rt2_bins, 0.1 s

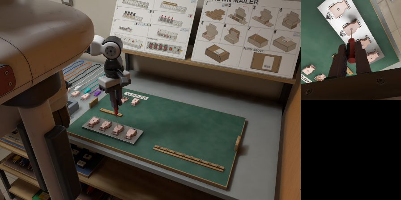R 562 -5 965, -2 0 -100, -93 36 2, 15. Base. Camera -130 -481 1505, 76 37 -54, 43 -90 0

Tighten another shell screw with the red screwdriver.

0 128 128 128 128 127 108 243 128 128 128
